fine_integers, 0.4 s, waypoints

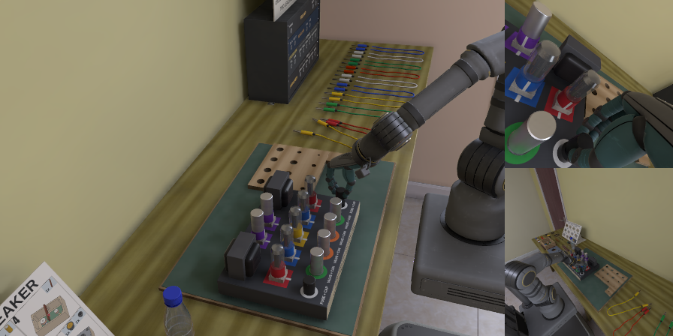R 361 72 96, 0 1 -100, 90 -43 -1, 15, tips 13 23 104, 18 50 106, 4 52 105. Base. Camera 194 988 781, 32 -77 -55, -94 -35 -5
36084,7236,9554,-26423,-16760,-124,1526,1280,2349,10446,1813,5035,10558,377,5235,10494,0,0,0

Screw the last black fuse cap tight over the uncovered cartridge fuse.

36081,7257,8335,-26414,-16755,-130,0,1355,3543,10147,1739,4258,10299,389,4945,10346,-8,-5,-1
